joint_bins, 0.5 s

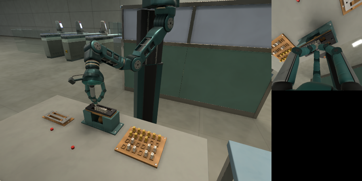R joints 68 44 77 31 -94 136, 337 -484 158, 0 0 -100, -97 24 0, 9, tips 0 -12 153, 12 7 153, -11 6 152. Torso joints 723. Base. Camera 938 -493 486, -85 30 -43, 33 94 2

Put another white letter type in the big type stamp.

135 127 115 132 135 117 0 128 128 128 128 128 128 128 128 128 128 128 128 128
